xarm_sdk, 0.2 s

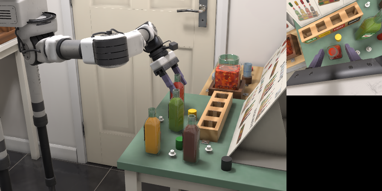R 692 139 109, 55 -18 -82, -31 -95 0, 68. Base. Camera 892 -1272 712, -21 89 -41, 98 22 -3
arm.set_servo_cartesian([692.4, 138.8, 109.0, -179.7, -35.1, -18.5])
arm.set_gripper_position(525)
base.move(0.0, 0.0, 0.0)

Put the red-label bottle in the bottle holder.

arm.set_servo_cartesian([692.6, 138.6, 88.5, -179.6, -35.1, -18.5])
arm.set_gripper_position(216)
